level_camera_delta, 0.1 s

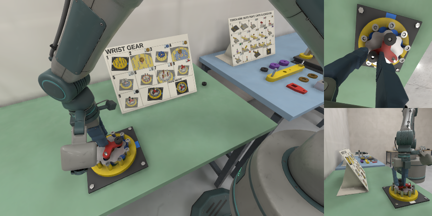R -220 421 281, 1 100 0, 35 0 -94, 26. Camera 499, -2 69 72, 100 4 0

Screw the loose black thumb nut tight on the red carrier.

R493499499500558501492
